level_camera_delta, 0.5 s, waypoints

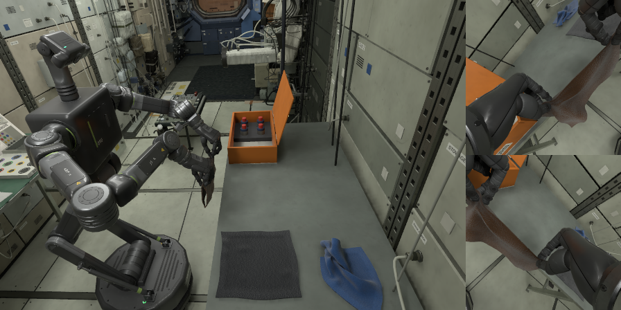R -155 645 813, 0 100 0, 99 1 15, 1, tips 13 33 126, 17 49 125, 7 49 126, -10 43 56, -22 42 51. L -137 646 1003, 0 100 1, -95 0 32, 0, tips 17 -36 125, 26 -50 126, 2 -50 125, -10 -43 56, -22 -42 51. Base. Camera 797, -4 55 84, 100 7 0

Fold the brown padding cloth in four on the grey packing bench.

R500500500500500500499t504529489i502487495m497487493r500498501l500500500 L500500500500500500500t502475490i494513495m503511494r500500500l500500501 B501500500
